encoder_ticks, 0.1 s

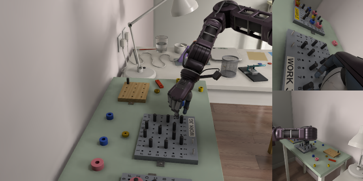R joints 101 54 -118 129 64 -37 31, 411 -83 55, 0 0 -100, 58 82 0, 14, tips 13 21 105, 13 58 105, 6 37 62, -8 34 55, -18 33 50. Torso joints 584. Base. Camera 403 672 538, 18 -87 -47, -98 -19 -3
3202,2662,703,3511,2782,1625,2401,14,13,21,105,13,58,105,6,37,62,-8,34,55,-18,33,50,584,0,0,2048

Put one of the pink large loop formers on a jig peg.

3219,2613,736,3485,2805,1592,2449,31,13,9,104,13,69,105,5,37,62,-8,34,55,-18,33,50,584,0,0,2048
